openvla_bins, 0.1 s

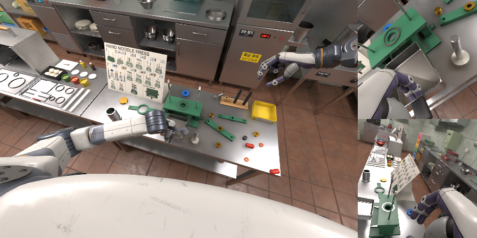R 327 -149 516, -43 54 72, -66 -73 16, 26, tips 15 26 124, 24 67 125, 7 67 125, -10 40 66, -21 39 60. L -49 91 676, -8 73 68, -29 64 -71, 36, tips 15 -21 124, 24 -72 126, 7 -72 126, -10 -43 55, -22 -42 51. Base. Head 9 58. Camera 1503, 0 -53 -85

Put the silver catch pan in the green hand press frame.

128 128 128 128 128 128 71 128 128 128 128 128 128 128 128 128 128 128 128 128 128 128 128 130 131 128 128 128 55 128 128 128 128 128 128 128 128 128 128 128 128 128 128 128 128 128 128 128 128
